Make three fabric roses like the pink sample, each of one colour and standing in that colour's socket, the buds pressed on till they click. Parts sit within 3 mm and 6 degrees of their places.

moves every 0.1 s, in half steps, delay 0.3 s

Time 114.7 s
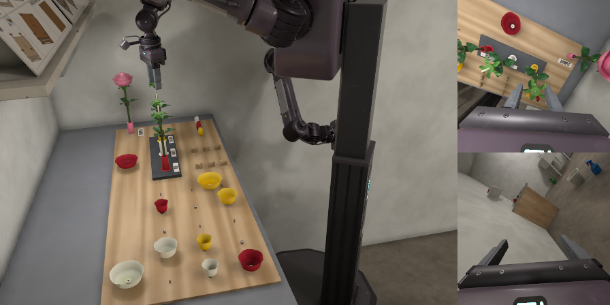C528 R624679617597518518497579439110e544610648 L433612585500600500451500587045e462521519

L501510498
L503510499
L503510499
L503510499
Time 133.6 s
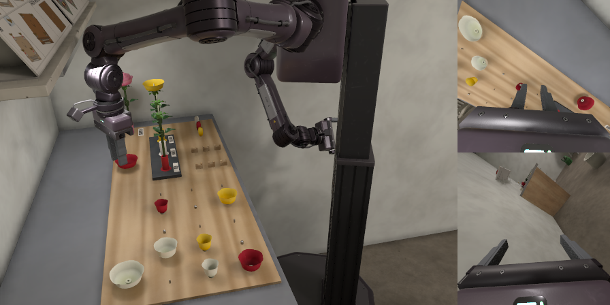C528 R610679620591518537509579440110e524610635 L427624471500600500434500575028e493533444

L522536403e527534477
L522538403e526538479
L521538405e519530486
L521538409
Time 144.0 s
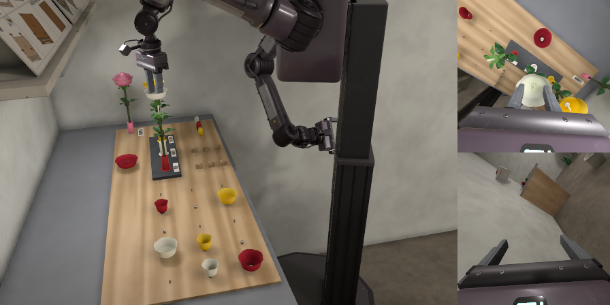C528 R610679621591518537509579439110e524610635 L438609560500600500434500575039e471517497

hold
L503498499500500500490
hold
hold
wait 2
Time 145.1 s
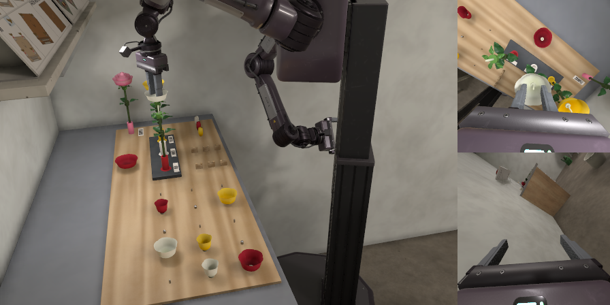C528 R610679621591518537509579439110e524610635 L438609560500600500434500575029e471517497

L488468488
L464478478
L442494467e501498507
L430520459
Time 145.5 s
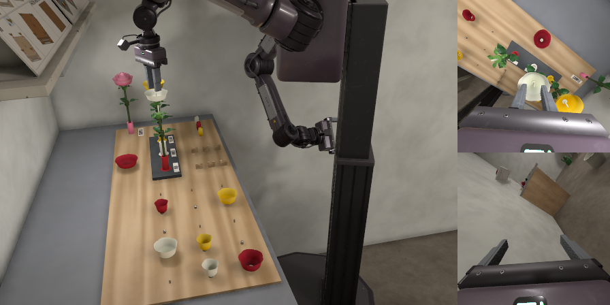C528 R610679621591518537509579439110e524610635 L437603559500600500434500575029e472514496

L430544459
L440566463
L451578468
L463584475
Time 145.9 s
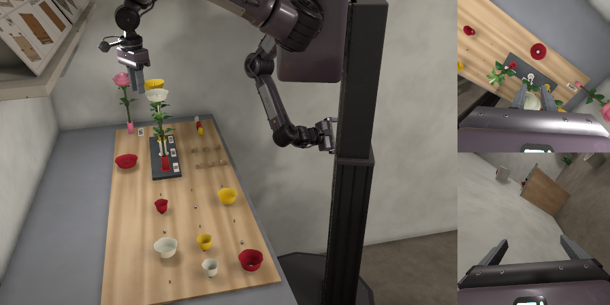C528 R610679621591518537509579439110e524610635 L422607551501600500434501575029e471517497

L473586482e478566510
L483584488e482568507
L491582492e485568509
L493580495
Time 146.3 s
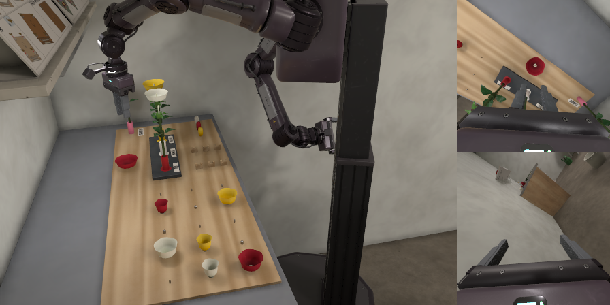C528 R610679621591518537509579440110e524610635 L413625546501600500434501575029e466529499

L496576498
L501562498
L503542499
L503518499
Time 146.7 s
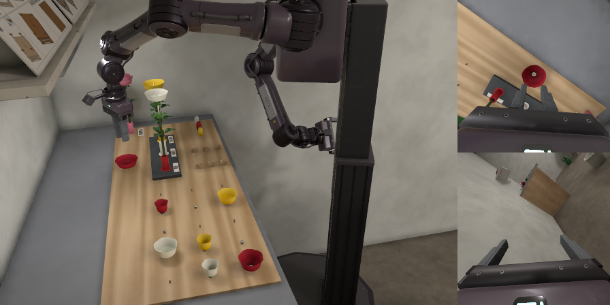C528 R610679621591518537509579439110e524610635 L410645544501600500434501575029e464542502

L503504499
hold
hold
L503514499
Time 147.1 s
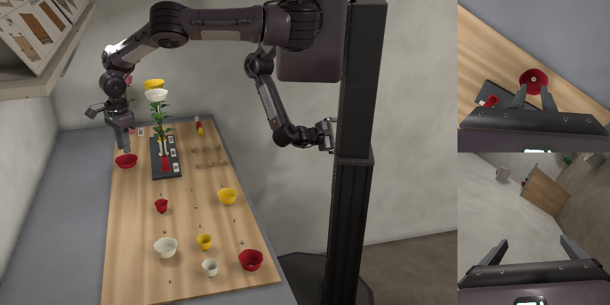C528 R610679621591518537509579440110e524610635 L410649544500600500434500575029e464546503

L503530499
L503534499
L503530499
L504528500
L503524499499500502512e502530510
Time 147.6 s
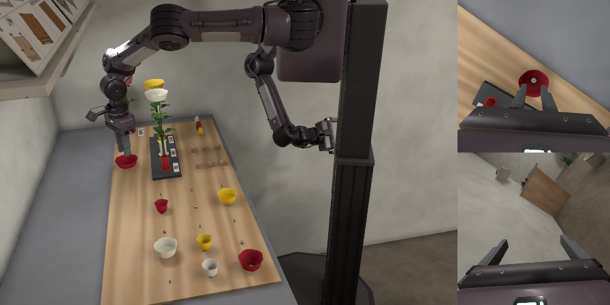C528 R610679621591518537509579440110e524610635 L410654544501600500434501575029e464549504

L503514499
hold
hold
hold
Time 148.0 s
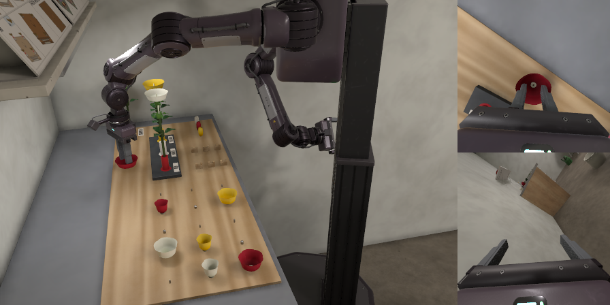C528 R610679621591518537509579439110e524610635 L410660544500600499434500575034e464554505

hold
L504480500
L504460500
L507434499
L515414495
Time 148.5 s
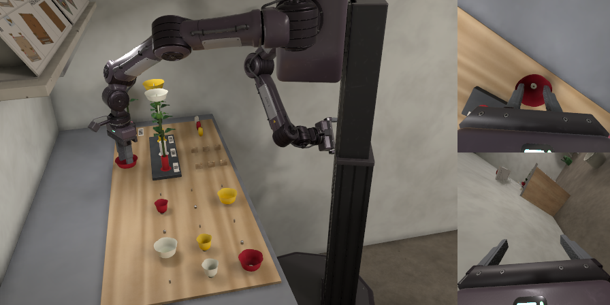C528 R610679621591518537509579439110e524610635 L410660544500600499434500575040e464553504

L519398495
L524394495
L528392495501500498500
L535394493
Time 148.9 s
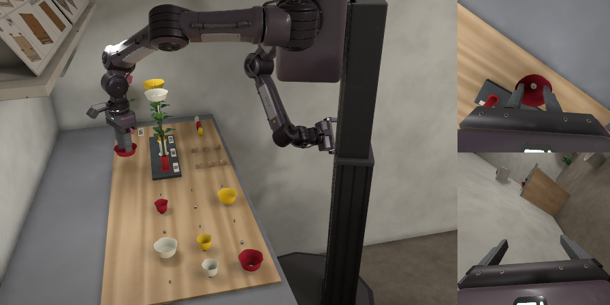C528 R610679621591518537509579440110e524610635 L413641544499600500434500575040e464542497

L543398492e521432472
L551402491e529422473
L566410489e535424469
L578420485e538438462
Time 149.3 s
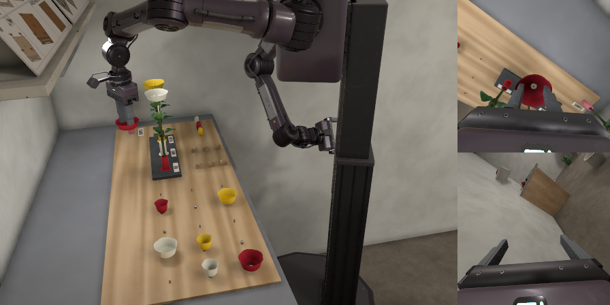C528 R610679621591518537509579440110e524610635 L420618543500600500434500575040e468528489

L585432484e541444461
L587448485e537458459
L575476486e525480467
L554502490
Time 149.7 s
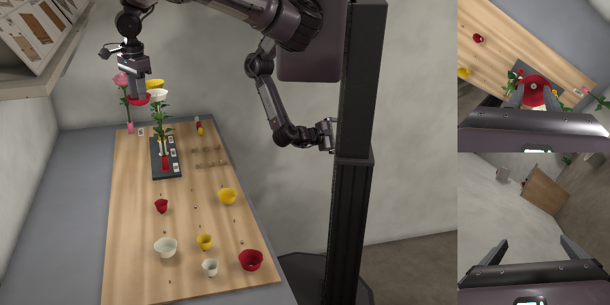C528 R610679621591518537509579440110e524610635 L435600540499600500434499575040e477513480

L530520495
L511528500
L504520502
hold
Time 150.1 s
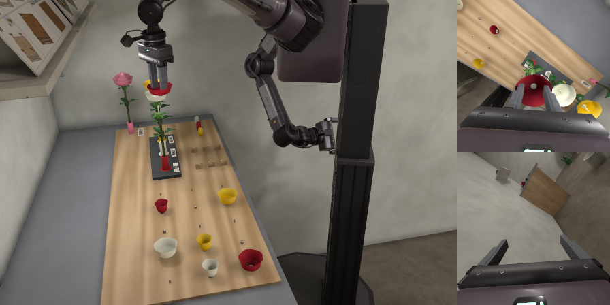C528 R610679621591518537509579440110e524610635 L447599538500600500434500575040e480511473

hold
hold
L503498499
hold
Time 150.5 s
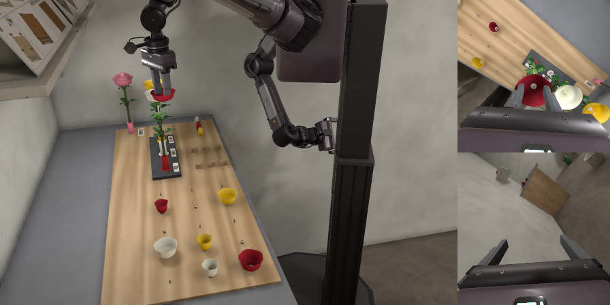C528 R609679621591518537509579440110e524610635 L447602538500600500434500575040e480512474

hold
L499500497
L496498494
L493498491
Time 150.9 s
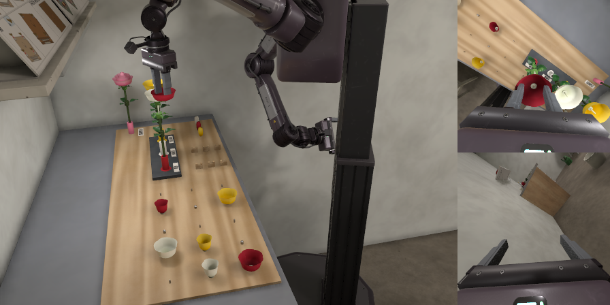C528 R610679621591518537509579440110e524610635 L447602538500600500434500575040e480512474

L493498491
L494500493
L494500493
L494500493
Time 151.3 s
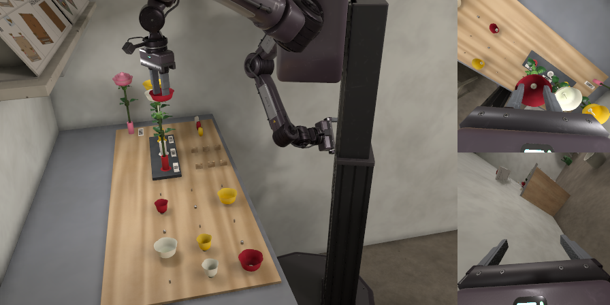C528 R610679621591518537509579440110e524610635 L446602536500600500434500575040e480513473

L494498493
L494498493
L496502494
L499506497
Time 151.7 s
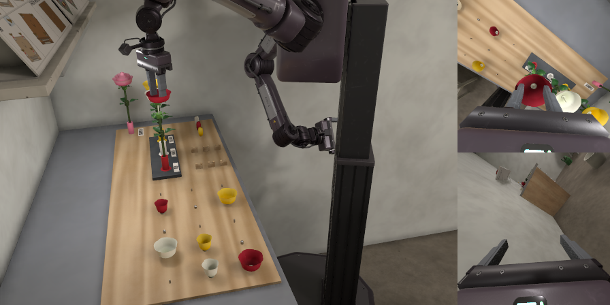C528 R610679621591518537509579440110e524610635 L444602535500600500434500575040e480513472

L502508501
L504508502
L504510500
L503510499
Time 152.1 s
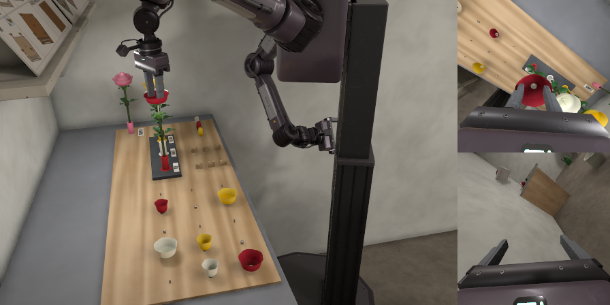C528 R610679621591518537509579440110e524610635 L443603534500600500434500575040e479514472

L502508501
L502508501
L504508502
L504508502
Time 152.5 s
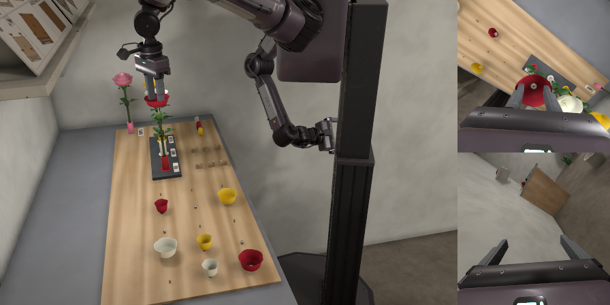C528 R610679621591518537509579440110e524610635 L443605534500600500434500575040e479515472

L502508501
L503508499
L503508499
L503508499
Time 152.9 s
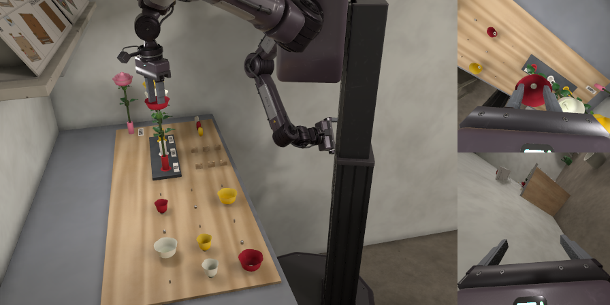C528 R610679621591518537509579440110e524610635 L443607534500600500434500575040e478516472

L502506501
hold
hold
hold
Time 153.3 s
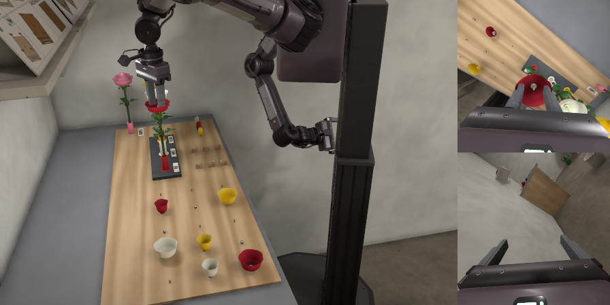C528 R610679621591518537509579440110e524610635 L443609534500600500434500575040e478517472

hold
hold
L504498502
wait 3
L504498500500500500490
L503498499500500500490
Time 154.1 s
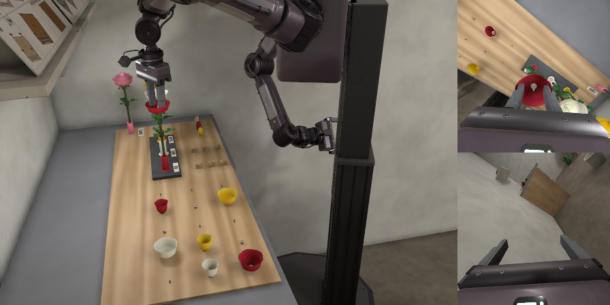C528 R610679621591518537509579440110e524610635 L443610534500600500434500575040e478517473

L503498499500500500490
hold
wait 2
L502494501
L502486501
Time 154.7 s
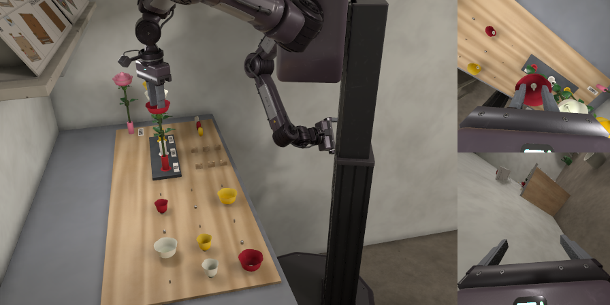C528 R610679621591518537509579440110e524610635 L443610534500600500434500575030e478517472

L502476501500500500480
L502468501e507482503
L504466500
L504466500
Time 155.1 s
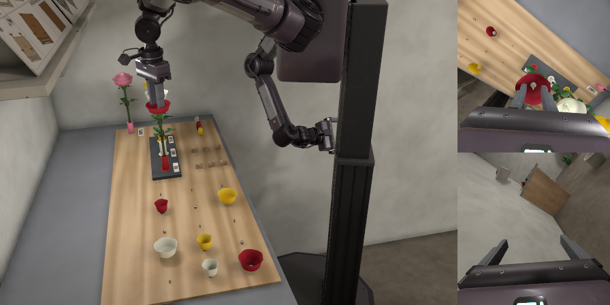C528 R610679621591518537509579440110e524610635 L443607534500600500434500575030e478516472

L502472501
hold
hold
hold
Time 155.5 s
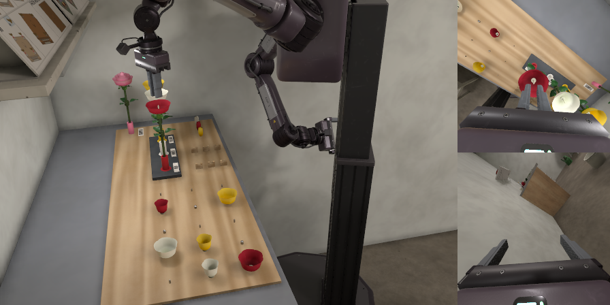C528 R610679621591518537509579440110e524610635 L443600534500600500434500575009e480512472

L504498500
L504498500
hold
hold
R502496501 L503496499
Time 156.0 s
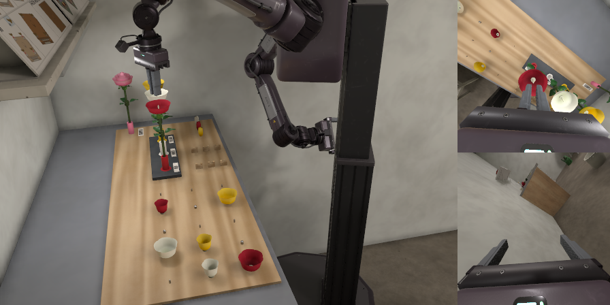C528 R610679621591518537509579440110e524610635 L443600534500600500434500575009e480512472

R502484501e497484501 L503482499e501482503
R500468500e497466501 L502464501e501466503
R503456499e497456501 L504454502e498458504
R503454499e497456503 L504452500e499458502
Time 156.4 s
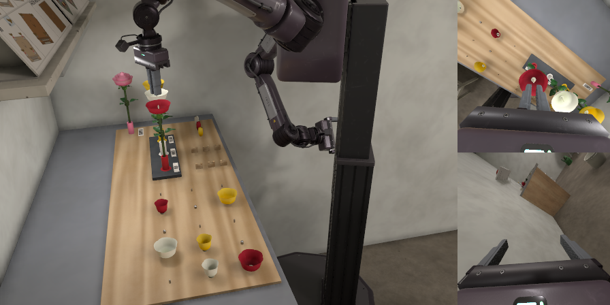C528 R610677621591518537509579440110e524609635 L443598534501600500434500575009e481510472

R502460501e499458502 L503458499e499460502
R502472501e502466494 L502472501e495468502
Le494484504
hold
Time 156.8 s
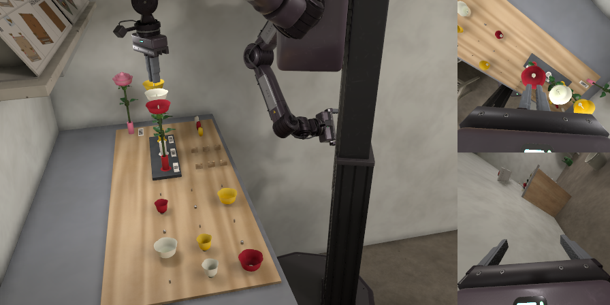C528 R610667621591518537509579440110e524600636 L443587534500600500434500575009e481501472

hold
hold
hold
L512502492
